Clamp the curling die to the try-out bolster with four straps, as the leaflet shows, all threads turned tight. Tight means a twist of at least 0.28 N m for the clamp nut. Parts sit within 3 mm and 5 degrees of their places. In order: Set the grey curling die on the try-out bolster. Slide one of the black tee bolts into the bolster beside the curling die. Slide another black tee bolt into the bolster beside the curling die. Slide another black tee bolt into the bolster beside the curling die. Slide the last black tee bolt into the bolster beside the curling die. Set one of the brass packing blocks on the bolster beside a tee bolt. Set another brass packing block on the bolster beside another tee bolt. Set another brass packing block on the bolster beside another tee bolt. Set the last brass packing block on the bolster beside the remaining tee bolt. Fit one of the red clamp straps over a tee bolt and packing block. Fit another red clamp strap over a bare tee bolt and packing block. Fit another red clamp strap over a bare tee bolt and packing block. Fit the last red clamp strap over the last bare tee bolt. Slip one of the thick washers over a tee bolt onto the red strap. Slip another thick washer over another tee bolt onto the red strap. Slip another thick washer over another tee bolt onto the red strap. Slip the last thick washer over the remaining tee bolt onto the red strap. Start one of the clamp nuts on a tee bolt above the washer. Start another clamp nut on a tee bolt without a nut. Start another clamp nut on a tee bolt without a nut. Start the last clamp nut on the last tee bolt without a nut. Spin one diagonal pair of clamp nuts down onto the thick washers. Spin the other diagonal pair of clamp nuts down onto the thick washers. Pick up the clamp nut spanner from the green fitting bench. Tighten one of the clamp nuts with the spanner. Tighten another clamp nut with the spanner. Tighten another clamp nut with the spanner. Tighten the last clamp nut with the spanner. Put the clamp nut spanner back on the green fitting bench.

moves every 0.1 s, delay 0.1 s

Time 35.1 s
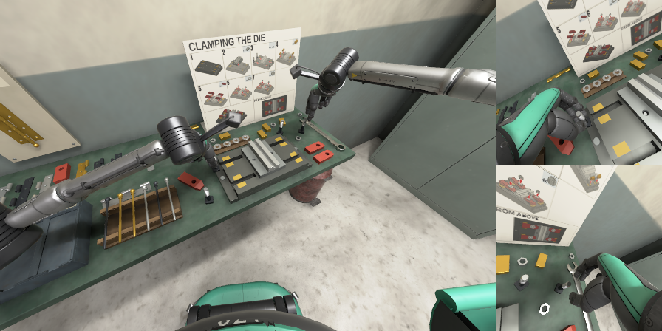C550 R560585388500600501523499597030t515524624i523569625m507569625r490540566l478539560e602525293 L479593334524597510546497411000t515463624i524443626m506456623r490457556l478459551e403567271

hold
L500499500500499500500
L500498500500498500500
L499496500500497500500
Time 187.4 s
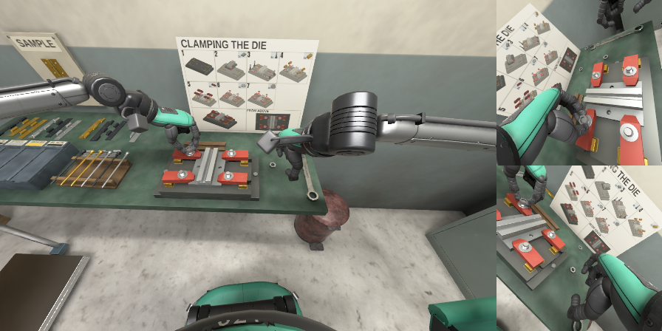C550 R526579320499600501478499597028t517517606i516577607m506544574r490540566l478539560e617533280 L461585342499600500417500444011t516469624i524441626m506444625r490457556l478458551e388527265

L500500500499540500500
L501500500499531499500
L500500500500519499500
L500500499500509500500
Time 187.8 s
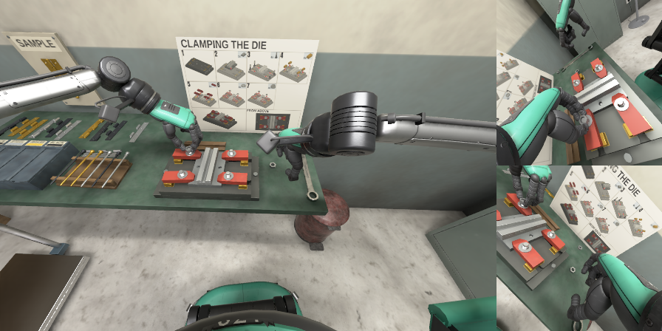C550 R526579320499600501478499597028t517517606i516577607m506544574r490540566l478539560e617533280 L461585342501600500400501495011t516469624i524441626m506444625r490457556l478458551e393532272

hold
hold
R501496501t500501500i500498500 Lt500487497i498509497m500503499
R502493503500498500500t500505500i500495500 Lt500495499i499504499m500501500
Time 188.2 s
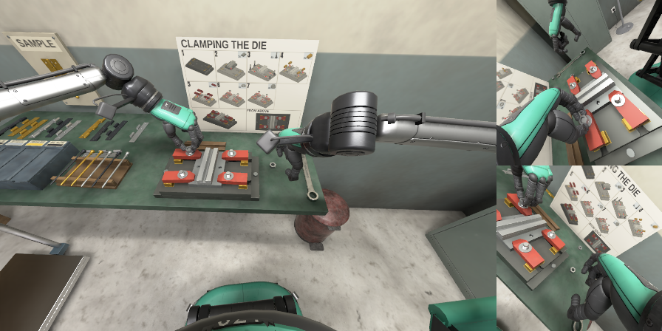C550 R526579320499600501478499597028t517517606i516577607m506544574r490540566l478539560e617533280 L461585342501600500400501503011t516469624i524441626m506444625r490457556l478458551e395533274

R505492511500492499500 Lt500501500i500499500m500499500
R510495522501485497500i500495500 L500499500i500499500
R516503535501476495500t500502500 L500496501t500501500i500498500m500498500
R522510544502468495500i500498500 L501492502t500502500i500498500m500498500
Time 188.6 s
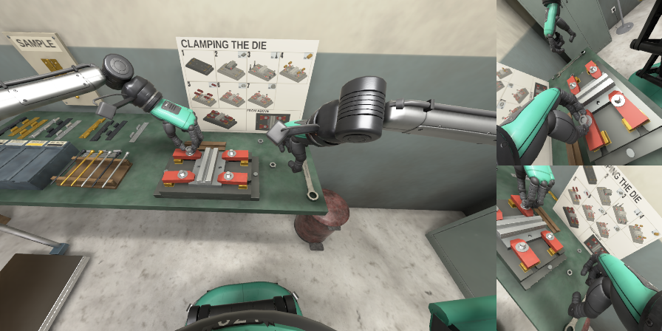C550 R528577325501600501467499594021t517522606i517572607m506544574r490540566l478539560e619532277 L461585342501600500400501503014t516471625i524440626m506443625r490457556l478458551e395532274

R525515550504464495500t500497500 L504486507t500504500i500495500m500495500r500500501
R527517551506464496500t500500499i500497499m500500499l501500499 L508482512t500507500i500491500m500489500r500503503l501502503
R526518551506464496500t500499500i500499500m500500501l501500500 L511481518t499504499m500490500r500502506l500502505
R526518550506464497500t500504499i500497499m500500499r500500499l500500499 L512483520i500496499r500501504l500501504
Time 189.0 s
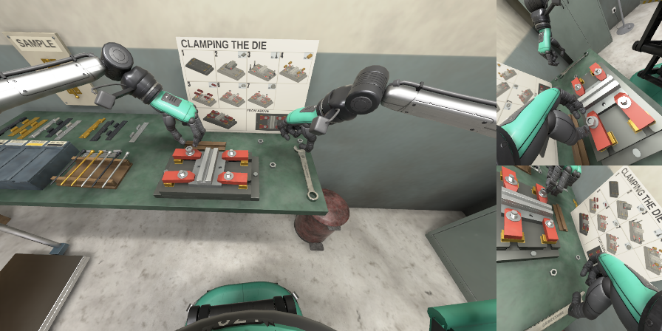C550 R537582345507599508427500568020t517521606i517570607m506544574r490540566l479539560e620534275 L463580344501600500400501503023t516475625i524434626m507437625r490458557l478459552e397531276

R525518550507464497500t501501501i500502501m500499500r501500500 L510487518t499500500r500500506l500500502
R526518549508465498500r500500501l500500501 L508491514501500501500r500499504l500500502
R522517542507469499500t500500501i500502501m500500501r500500501l500500501e475511527 L505495508
R518517533506475499500 Lr500500502
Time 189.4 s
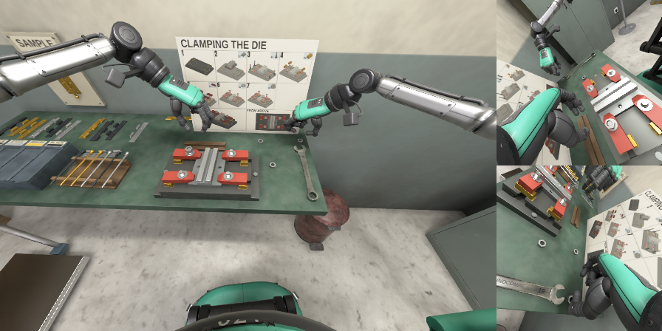C550 R548589367504598521403499524018t517523607i517570608m506543574r490540566l478539559e614539283 L467575351500600500400500503031t515477624i524431625m507431625r490460564l478460556e404529282

R511513521504484499500 Ll501500502
R506510510502492500500
R502505504
Ll500500501
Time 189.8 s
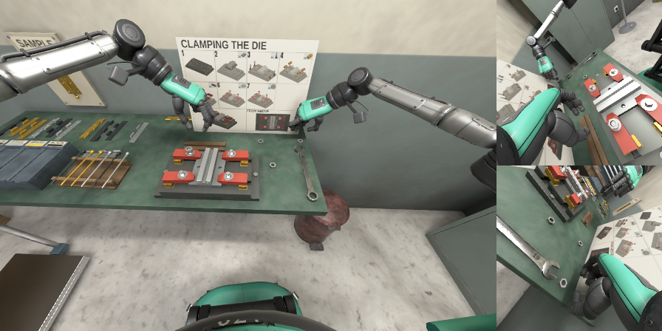C550 R552595377498597526400499498018t517524607i517570608m506544574r490540566l478539560e606543290 L468574352500600500400500503031t515477625i524431625m507431625r490460566l479461558e405529283

L500499500
hold
hold
R500501499501503499500
R500504499501507499500
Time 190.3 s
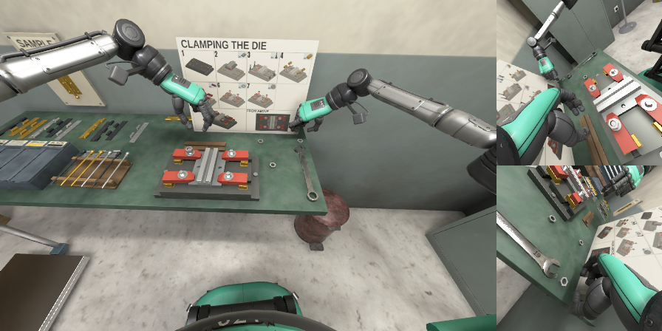C550 R553596378498596526400499498018t517524607i517570608m506544574r490540566l478539560e605543291 L467574352500600500400500503031t515477625i524431625m507431625r490460566l479461559e405529283

R500508498500514500500
R500512497500521500500
R499516496500524500500
R498517495500525500500
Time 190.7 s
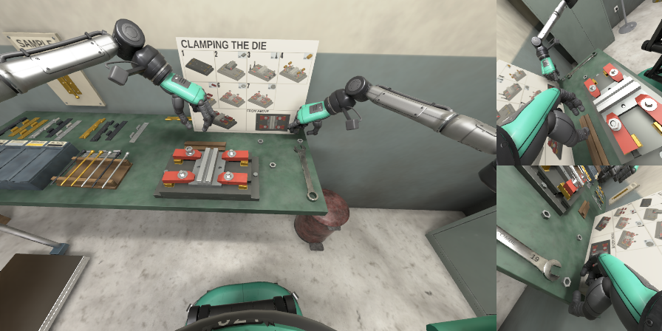C550 R553599377504596526401500517018t517524607i517570608m506544574r490540566l478539560e609543287 L467574352500600500400500503031t515477625i524431625m507431625r490460566l479461559e405529283

R498516496500521500500e507495494
R498512498501515500500
R500508499501508500500
R500504499
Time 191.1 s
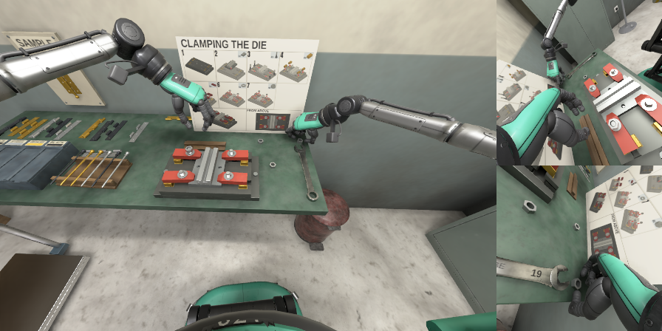C550 R553606376512596524411499545018t517524607i517570608m506544574r490540566l478539560e612542285 L467574352500600500400500503031t515477625i524431625m507431625r490460566l479461559e405529283

hold
R500502499
hold
R500502500499500500500
hold
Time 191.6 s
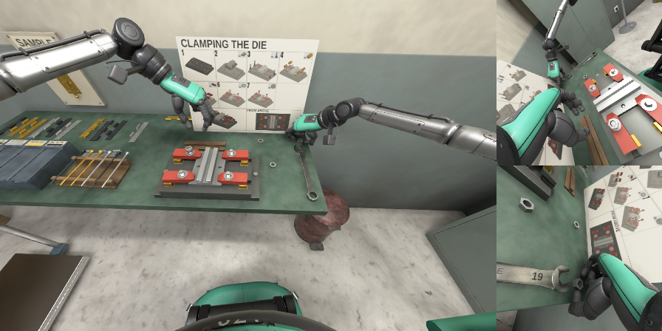C550 R552606376512596525412499547018t517524607i517570607m506544574r490540566l478539560e612542284 L467574352500600500400500503031t515477625i524431625m507431625r490460566l479461559e405529283

Rt500502499i499499500
Rt500505499i500495500
Rt501505500
hold
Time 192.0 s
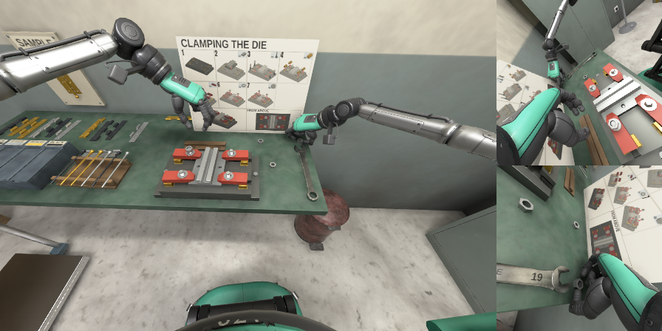C550 R552606376512596524412499547014t517527606i517568607m506544574r490540566l478539560e612542284 L467574352500600500400500503031t515477625i524431625m507431625r490460566l479461559e405529283

Ri500496500
Rt500501500i500496501
Rt500502500i500496501
Rt500503500i500496501
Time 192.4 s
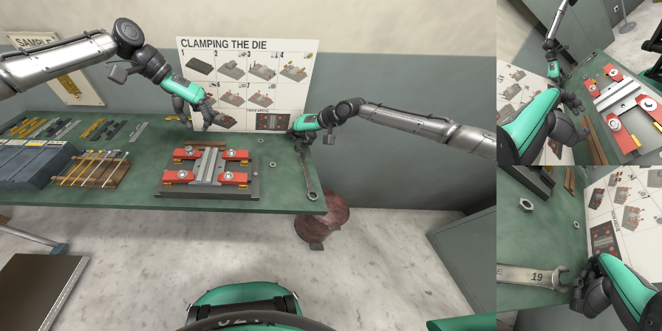C550 R552606376512596524412499547009t517529607i518564607m506544574r490540566l478539560e612542285 L467574352500600500400500503031t515477625i524431625m507431625r490460566l479461559e405529283

R501502499t500503500i501495500
Rt500499500i500499500
Rt500501498i500498498m500500499r500500499l501500499
Rt501503498i501497498m500500497r500500497l501500497
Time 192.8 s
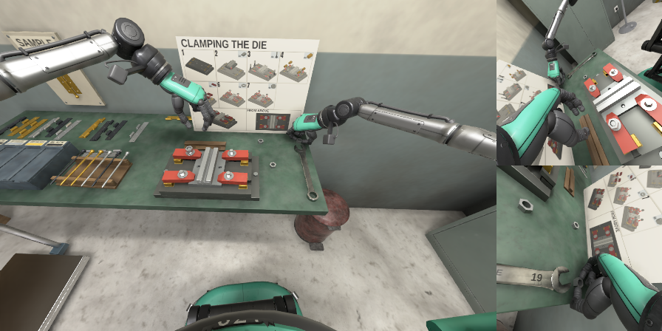C550 R552606376512596524412499547008t517530607i518562608m506544574r490540566l478539560e612542284 L467574352500600500400500503031t515477625i524431625m507431625r490460566l479461559e405529283

hold
Rm500500497r500500497l501500497
Rt500503499i500496500m500500497r500500497l500500498
Rm500500497r500500497l500500498
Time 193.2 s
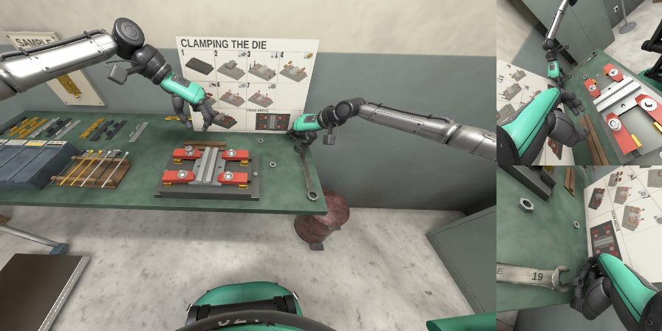C550 R552606376512596524412499547006t518531606i518562607m506544571r490540563l479539556e612542284 L467574352500600500400500503031t515477625i524431625m507431625r490460566l479461559e405529283

Rm500500497r500500497l500500498
hold
R501501500m500500497r500501498l500501498
R501500500
R500496499
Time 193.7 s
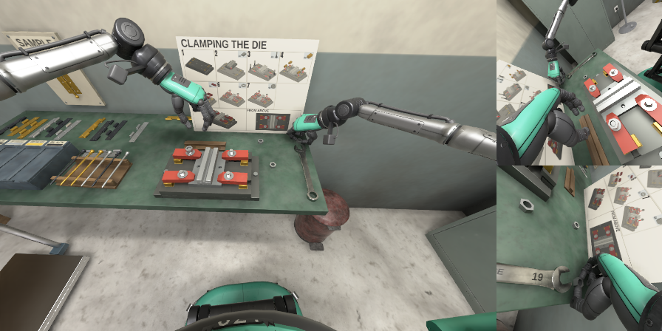C550 R552606376512596524412499547006t518531606i518561608m506544567r490540559l479540554e612542284 L467574352500600500400500503031t515477625i524431625m507431625r490460566l479461559e405529283

R499492499500499500500m500501499r500501499l500501499
R493485495500498500500t500501499i501497498
R485481488500497500500m500500501r499501500l500500501
R475479480500495500500r499500501
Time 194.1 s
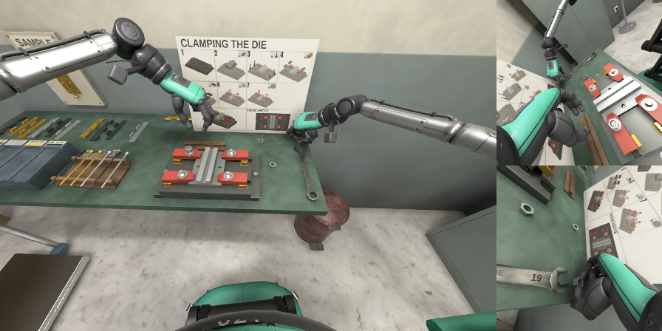C550 R551603374511596524411499546006t518531606i518561608m506544565r490541558l478541552e612541284 L467574352500600500400500503031t515477625i524431625m507431625r490460566l479461559e405529283

R466480473500493500500i500498499m500500502r500500502
R460481468500491500500m500500502l501500501
R457484465500490500500e499492502
R455487463500490500500
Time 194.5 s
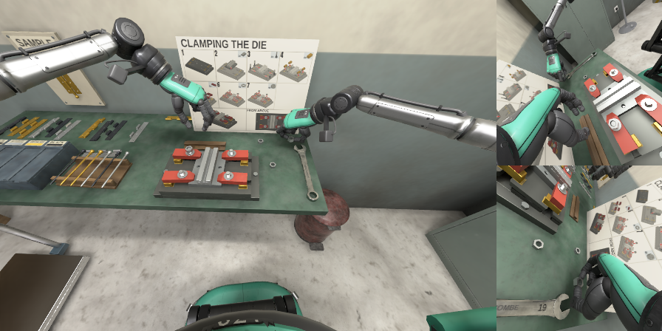C550 R538595364509596525407499537006t518532606i518562608m506544567r490541560l478541554e614539283 L467574352500600500400500503031t515477625i524431625m507431625r490460566l479461559e405529283

R454487463499490500500
R455488464499490500500
R455488464500490501500
R455488464500491501500e487495513
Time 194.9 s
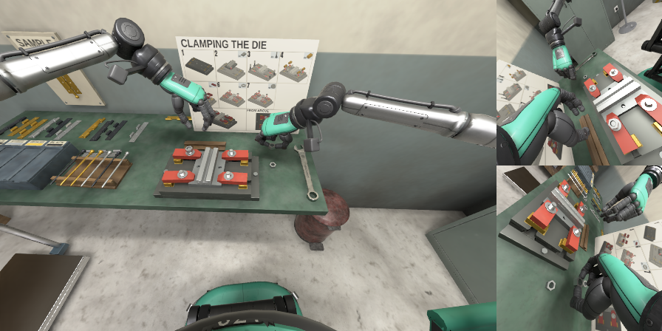C550 R520590348506596526403500524006t518532606i518562608m506544568r490541560l479541554e611537286 L467574352500600500400500503031t515477625i524431625m507431625r490460566l479461559e405529283

R456488464500491500500e483494516
R458489466499491500500e480495517
R460491467499491500500e478497517
R467493474500493500500e481497514
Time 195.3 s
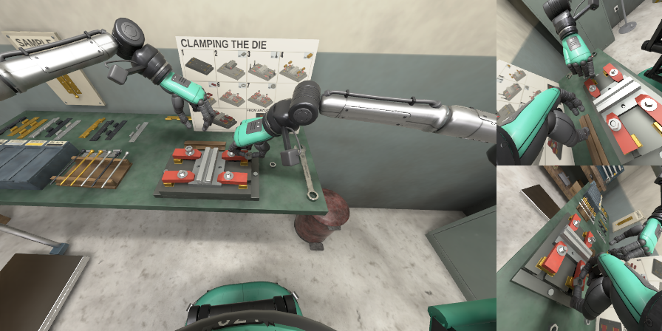C550 R501585333503596527401500510006t518532606i518562608m506544568r490541560l479541554e604535292 L467574352500600500400500503031t515477625i524431625m507431625r490460566l479461559e405529283

R476498480500494501500
R485501488
R493503494
R498503498500499500500
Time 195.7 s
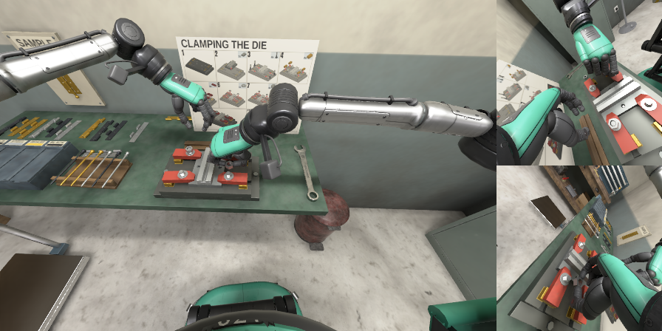C550 R490584324500596527400499502006t518532606i518562608m506544568r490541560l479541554e598535297 L467574352500600500400500503031t515477625i524431625m507431625r490460566l479461559e405529283

hold
hold
R500500497501500500500
R500501495502500500500
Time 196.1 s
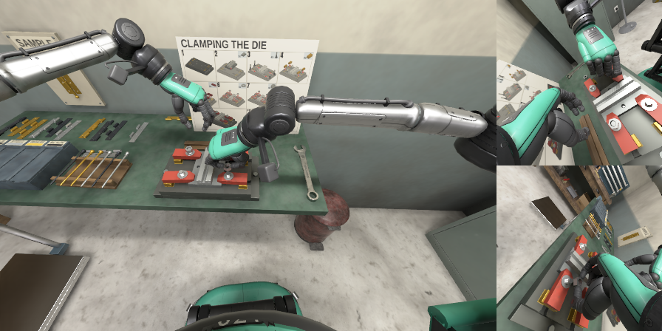C550 R490585324500596527400499501006t518532606i518562608m506544568r490541560l479541554e597535297 L467574352500600500400500503031t515477625i524431625m507431625r490460566l479461559e405529283

R501502494502500500500
R501503494503500501500
R500505496
R500506498501500500500
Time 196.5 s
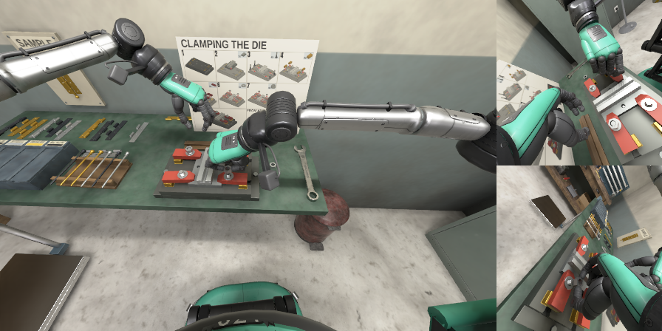C550 R490586322499595530400499501006t518532606i518562608m506544568r490541560l479541554e598535297 L467574352500600500400500503031t515477625i524431625m507431625r490460566l479461559e405529283

R500505500500502500500
R500505500500506500500
R501503499500516500500
R501501499500527499500
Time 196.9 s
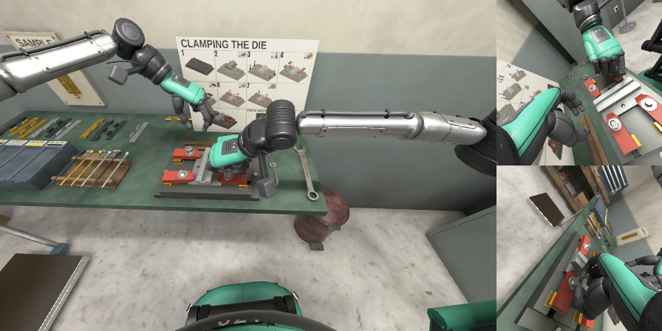C550 R490588321500595530400498505006t518532606i518562608m506544568r490541560l479541554e598537297 L467574352500600500400500503031t515477625i524431625m507431625r490460566l479461559e405529283

R500501499500537499500
R500501499500544500500e471504515
R500501499500548500500i501496499
R500500499501549500500t500501500
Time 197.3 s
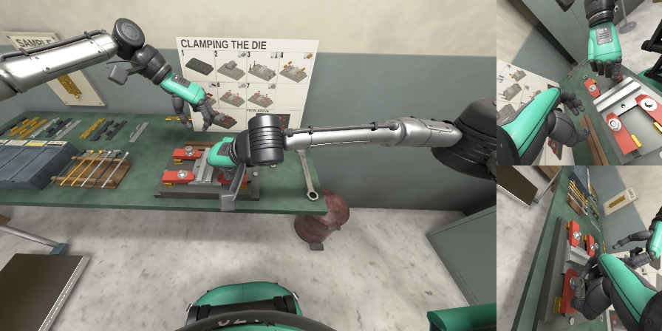C550 R491589321514596526414499551006t518532606i518562607m506544568r490541560l479541554e591539300 L467574352500600500400500503031t515477625i524431625m507431625r490460566l479461559e405529283

R500500499501548499500m500500499r500500499l500500499e451507515
R500501498500548499500t500502499i501495498m500500498e450505512
R500501498500548499500r500501498e450492510
R500501498500548499500m500500498l500500499e452479507
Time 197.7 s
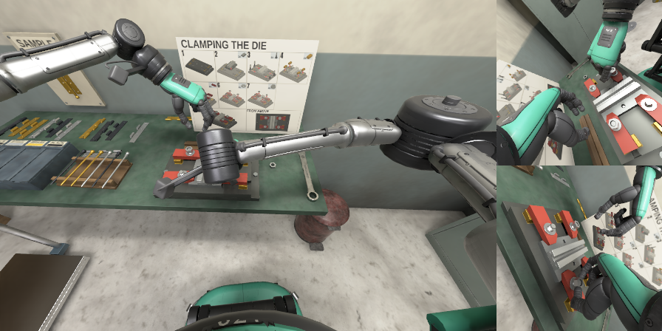C550 R491589320526596511467498594006t517531606i518562608m506544567r490541559l479541554e572542306 L467574352500600500400500503031t515477625i524431625m507431625r490460566l479461559e405529283

R500500498500546498500e455473503
R500500498499543499500e463473500
R500500498499533499500e474478499
R500500499500522499500e483485498 Le500498500
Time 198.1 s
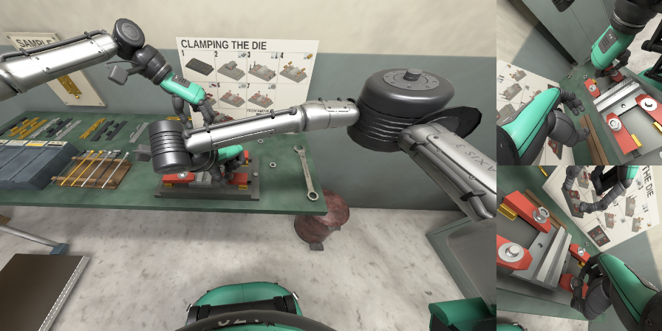C550 R492589319528596492532499595006t517532606i519562608m506544565r490542558l478541553e555532308 L467574352500600500400500503031t515477625i524431625m507431625r490460566l479461559e405529283

R500500499500511500500
hold
R500500499t501501500i500497498
Ri500496498m500500501
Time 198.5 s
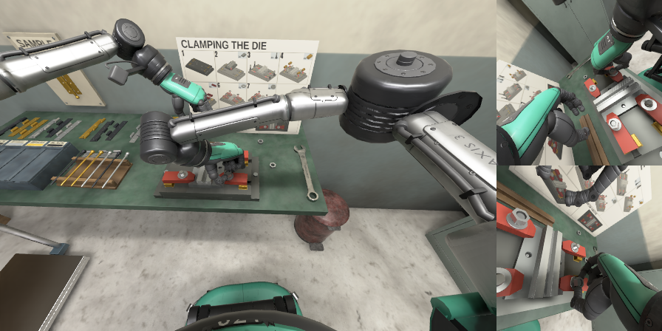C550 R492589319525596487551498586006t517532606i519562608m506544565r490542558l478541553e550529308 L467574352500600500400500503031t515477625i524431625m507431625r490460566l479461559e405528283

Ri500497499 Lt500502500i500497500m500497500
Ri500499500m500501500e500496500 Lt500507500i500493500m500492500
Rt500499500i501500500m500500499e497491499 Lm500493500
Ri501501500
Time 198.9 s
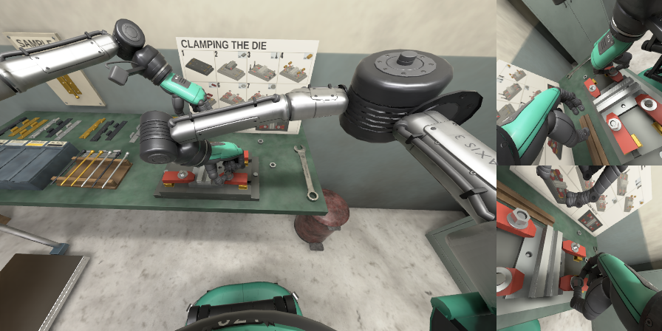C550 R492589318525596487551499586006t518531606i518562608m506544566r490542558l478541553e550528307 L467574352500600500400500503036t515479625i524428625m507427625r490460566l479461559e405528283

Rt499497500i500502500
Ri500503500
Rt499494501i499506500m500500502r500499501l500500501
Rt500495500i499506500m500499505r500500503l501498503
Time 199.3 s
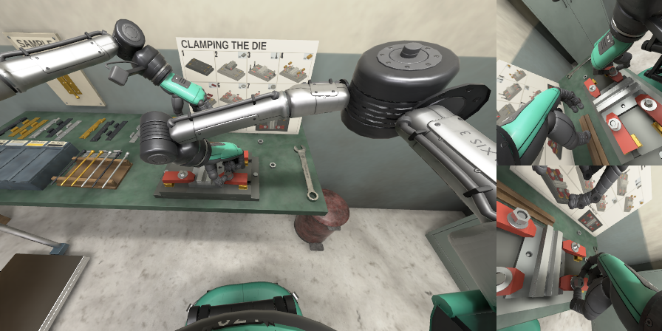C550 R492589319526596486551499586010t517529606i518564608m506544565r490542558l478541553e550526307 L467574352500600500400500503045t515483625i524424625m507423625r490460566l479461559e405528283

Rm500500506r499500504
Rm500500506r500500504l501498503
Rm500500505l500500502
R500499500r500500502l500500502
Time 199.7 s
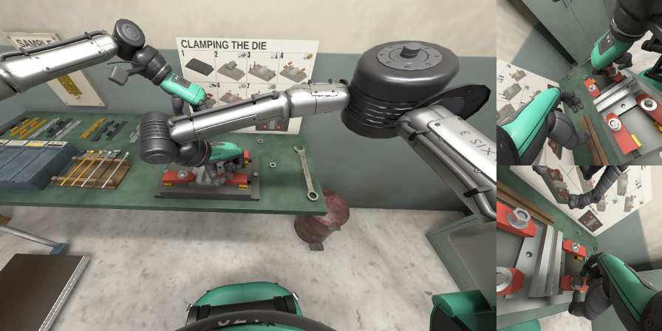C550 R492589319526596486551499586018t517524606i517570608m506544571r490542562l479539556e550526307 L467574352500600500400500503045t515483625i524424625m507423625r490460566l479461559e405528283

R500498500r500500502e498492499
R500493500l500500502e500488499 L500499500
R502487500r500499501e501484498
R509483503500499501500r500499501e511476497
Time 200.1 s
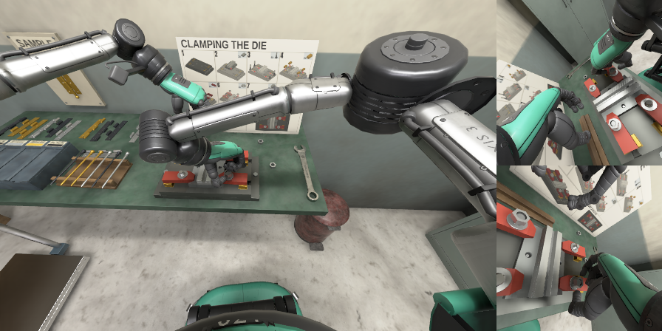C550 R492588318525596487551499586018t517524606i517570608m506543574r490542564l479538558e550523307 L467574352500600500400500503045t515483625i524424625m507423625r490460566l479461559e405528283

R519480506501497502500e519465494 L500498499
R534483510502495504500r500499501e538465492 L501497499e500501500
R546486515503494505500e555475491 L502495500500499500500e501497501
R554490518503493507500e567487487 L507495502500495500500
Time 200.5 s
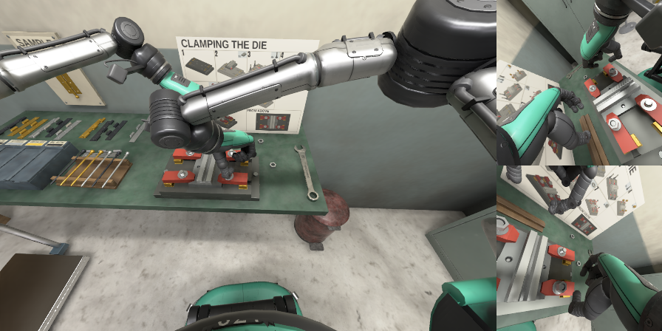C550 R499581321523597489547499588018t517524606i517570608m506543574r490541565l479539559e559511305 L468573352500600500400500503045t515483625i524424625m507423625r490460566l479461559e405528283

R558491520503492507500 L514495506500490500500
R560492520503491507500 L525501510500481500500
R560493520503492507500 L535507514500473500500
R559493519503492507500e570513457 L544514518500466500500e515490509
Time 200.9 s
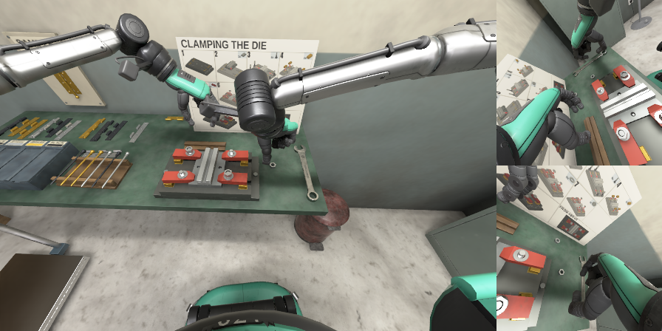C550 R522577330514599495537499593018t517524606i517570608m506543574r490540566l479539559e589509297 L473572355500600500401500488045t515483625i524424625m507423625r490460566l479461559e406527283

R558493519502492507500e562516452 L549519520500462500500e523485512
R553493518502493507500e551520453 L552522520501461500500e532482515
R546494515502494506500e538520458 L552521521502461499500e544480518
R532497510501496504500 L550522520501462499500e553482517
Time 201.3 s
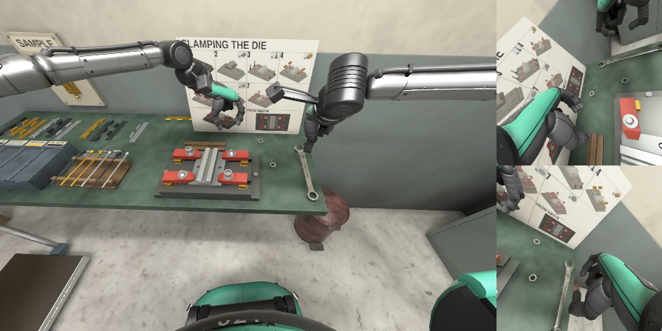C550 R545574338504600499525500597018t517524606i517570608m506543574r490540566l479539559e615515278 L492580363499600499420498440045t515483625i524424625m507423625r490460566l479461559e416521289

R519497507501498502500 L546521519501465499500e558487514
R509499504 L537520515501471500500e552501512
L527516511502478500500e538510508
R499500499500500500500 L515513506501487500500e523511505
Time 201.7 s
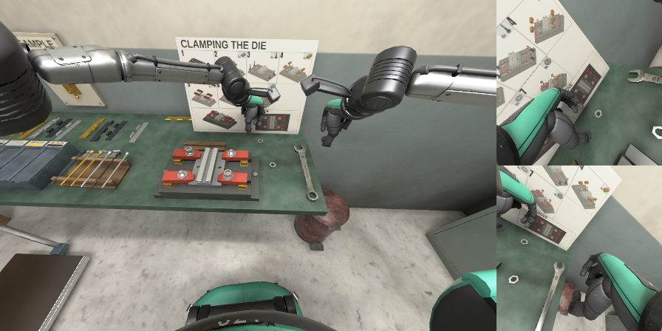C550 R555573342500600501521499598018t517524606i517570608m506543574r490540566l479539559e622520270 L511589370500600499458499409045t515483625i524424625m507423625r490460566l479461559e437517295

L506508503501494500500e512504502
L501505501
R500499500
hold
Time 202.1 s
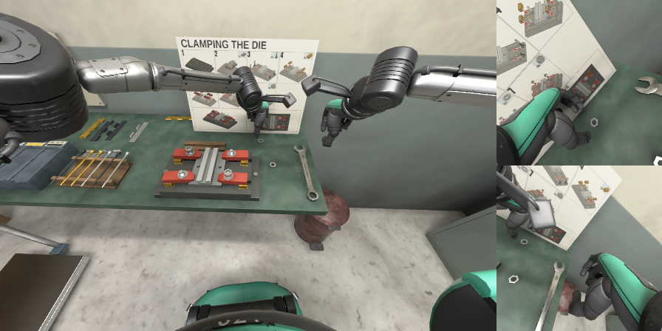C550 R555573342500600501521499598018t517524606i517570608m506543574r490540566l479539559e622520269 L515593372500600500469500405045t515483625i524424625m507423625r490460566l479461559e444520296

hold
R500498500 L501504499t500495500i500502500m500502500
R500497500 L501509499500499500500t500493500i500504500m500505500
R500496500 L502516498500498500500i500505500
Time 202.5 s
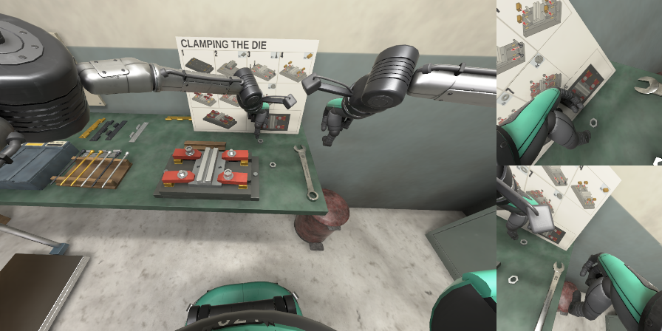C550 R555573342500600501521499598018t517524606i517570608m506543574r490540566l479539559e622520269 L516594372500600500469500405042t515481625i524425625m507424625r490460566l479461559e444520296

R500495500 L503520497500497500500t500495500i500504500m500505500
R500495500 L503520497t500495500i500504500m500505500e501517502
R500496499 L502516498500499500500i500504500m500505500
L500511500500499500500t500495500i500504500m500505500
